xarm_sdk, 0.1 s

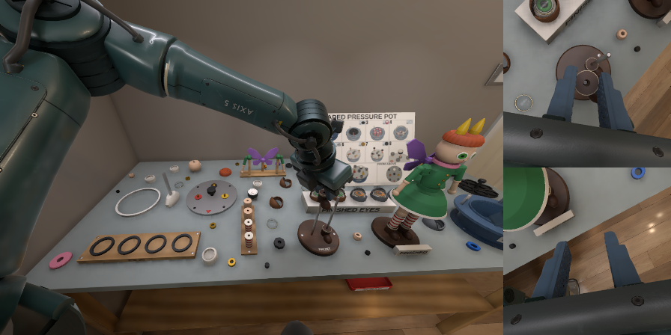R 434 -420 941, 32 0 -95, 0 -100 0, 36. L 456 -82 932, 35 -36 -87, -71 -71 0, 22. Base. Camera 116 20 1199, 82 19 -54, 22 -97 0
right.set_servo_cartesian([434.2, -420.0, 940.7, -179.7, -18.6, -0.3])
right.set_gripper_position(279)
left.set_servo_cartesian([455.9, -82.0, 932.3, 179.7, -29.9, -44.9])
left.set_gripper_position(173)
base.move(0.0, 0.0, 0.0)

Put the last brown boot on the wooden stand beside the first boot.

right.set_servo_cartesian([434.1, -420.1, 940.5, -179.7, -18.6, -0.3])
left.set_servo_cartesian([455.7, -81.5, 912.5, 179.7, -29.9, -44.9])
left.set_gripper_position(2)
base.move(0.0, -0.2, 0.0)
